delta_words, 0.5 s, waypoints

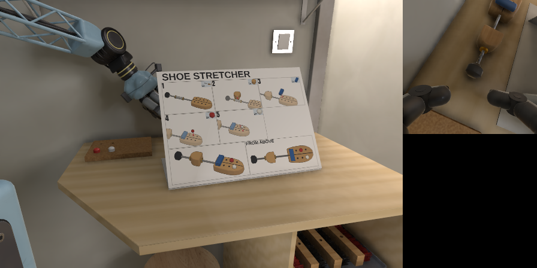R -121 213 833, 54 82 20, 54 -16 -82, 48, tips 0 -38 160, 30 124 157, 0 33 160, -30 124 157. Base. Camera 318, 0 31 95, 100 1 0

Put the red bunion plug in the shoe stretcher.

R left 191 down 27 near 78 tipaway 2 ccw 11 tipleft 11 close 1t500501498i500501500m500501500r500501500 B500500500
